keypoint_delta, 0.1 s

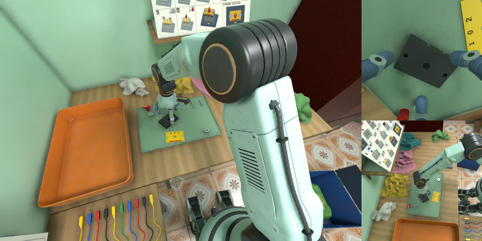R -58 578 433, 0 100 -1, -68 -1 -73, 79, tips 0 -48 147, 41 24 146, -42 24 146. Base. Camera 633, 0 83 56, 100 0 0

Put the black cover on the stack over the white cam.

R501515500503500504496500497t500500500i500501500m500500500 B500500500
